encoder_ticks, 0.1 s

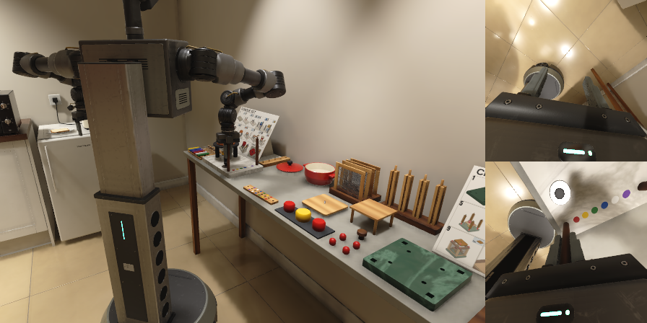R joints 75 40 -109 122 -71 -25 139, 369 -254 111, 0 0 -100, 52 -85 0, 15. L joints 98 85 -118 110 -71 -6 8, 342 560 192, 0 0 -100, 96 -28 0, 68. Torso joints 875. Base. Camera -1002 -680 587, 91 23 -33, 25 -97 0
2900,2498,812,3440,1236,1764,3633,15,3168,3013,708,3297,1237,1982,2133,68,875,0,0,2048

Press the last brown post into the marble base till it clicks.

2903,2497,812,3441,1231,1769,3637,0,3167,3013,707,3297,1239,1981,2133,68,876,0,0,2048
